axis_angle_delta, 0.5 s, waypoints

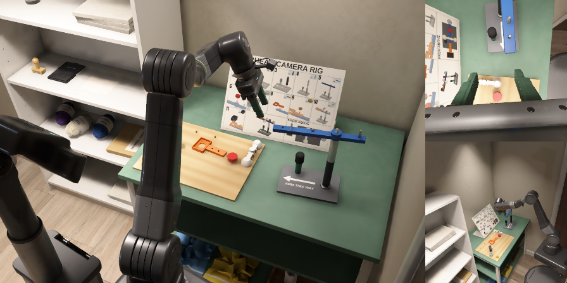R 648 28 280, 12 -37 -92, -95 -30 0, 57. Camera -343 -483 1143, 60 43 -67, 56 -83 -3

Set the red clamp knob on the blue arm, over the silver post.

position: -1.8 9.4 -17.8; rotation: 0.95 0.31 0.01 20.6
